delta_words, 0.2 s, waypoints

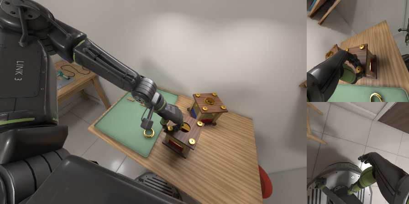R 268 979 -258, -37 77 52, 52 64 -57, 96, tips 15 -12 123, 21 106 124, 4 106 125, -13 107 122, -28 104 102. L 73 409 215, -1 100 0, -100 -1 8, 16, tips 16 -31 124, 24 -62 124, 6 -63 124, -10 -40 60, -21 -40 54. Base. Head 19 48. Camera 1424, 0 74 67, 100 0 0

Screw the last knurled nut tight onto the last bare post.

R away 1 tipaway 0i500500500r500500500 L up 2 away 2 cw 23 close 15t500481494i499508498m499508497r500499497l500499498 B500500501 E497499
